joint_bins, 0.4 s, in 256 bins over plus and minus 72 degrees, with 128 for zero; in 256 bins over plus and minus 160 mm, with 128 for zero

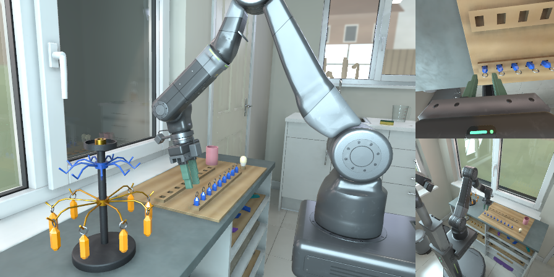R joints -4 42 93 2 60 6, 476 -33 86, -26 1 -97, -7 -100 1, 32. Torso joints 489. Base. Camera 153 710 381, 35 -92 -19, -93 -36 3

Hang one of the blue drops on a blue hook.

128 136 132 129 116 126 1 128 128 128 128
